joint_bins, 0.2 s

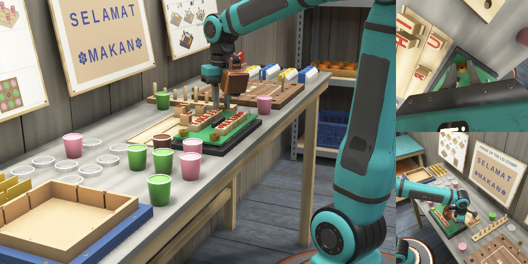R joints 29 -11 122 0 68 -164, 462 -224 50, 0 0 -100, -72 -70 0, 24. Camera -34 1165 455, 36 -88 -31, -93 -38 -1

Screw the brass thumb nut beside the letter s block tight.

128 128 128 128 128 186 36
